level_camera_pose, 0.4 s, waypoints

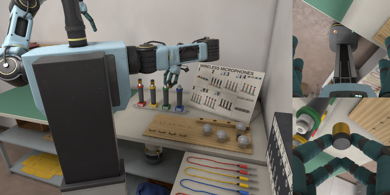R 104 449 1210, -38 92 11, 21 20 -96, 18, tips 18 -17 130, 19 18 131, -19 5 127, -19 -5 127. L -342 103 1158, 0 100 0, 99 0 14, 112, tips 19 66 131, 19 -66 131, -19 -66 131, -19 66 131. Base. Camera 1441, -3 40 91, 100 6 0
R526612553462592511521520404018t500500500i500500500m500500500r500500500 L415526539500600500599500514112t500500500i500500500m500500500r500500500 B500500500

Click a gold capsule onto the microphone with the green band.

R521608567461590517514525404003t500520491i500469483m500483490r500517490 L414526539500600500599500514112
